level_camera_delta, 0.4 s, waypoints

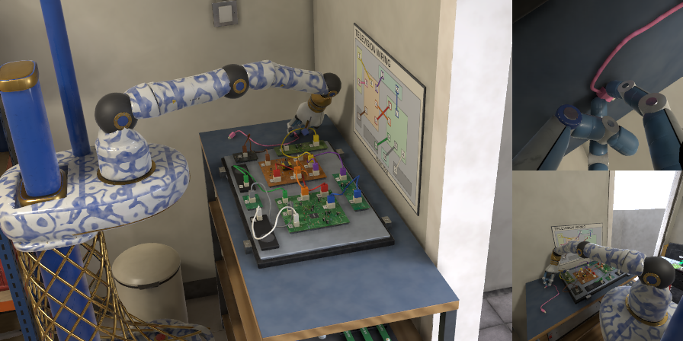R 71 1041 2097, -37 83 42, -60 -56 57, 21, tips 0 28 102, 16 10 150, -6 5 147. Base. Camera 1053, -3 49 87, 100 6 0

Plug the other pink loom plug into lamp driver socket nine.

R499501500500500500497t500500500i493494497m518497490 B500500500
